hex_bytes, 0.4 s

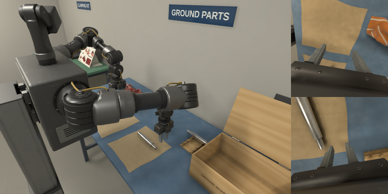R 98 747 804, 0 100 0, 79 0 61, 32. L -197 615 1084, -1 100 0, 79 0 61, 72. Base. Camera 803, -1 49 87, 100 1 0

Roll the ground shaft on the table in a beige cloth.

77885B9878047FA800B683FF98C9B48018087FF7DD800800800
